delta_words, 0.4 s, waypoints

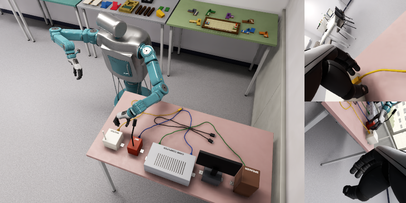R -572 1153 1192, -24 94 -24, 69 -1 -72, 30, tips 15 24 124, 21 69 126, 5 69 125. L -206 1210 798, -11 98 -16, 98 8 -18, 36, tips 15 -22 125, 21 -72 125, 4 -73 125. Base. Camera 1286, -1 77 63, 100 1 0

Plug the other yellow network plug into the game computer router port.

R right 0 tipaway 0 close 1t500500500i500501500m500500500 L right 84 up 17 away 38 tipaway 4 ccw 26 tipleft 7 open 1t500500500i500500500m500500500 B500500500
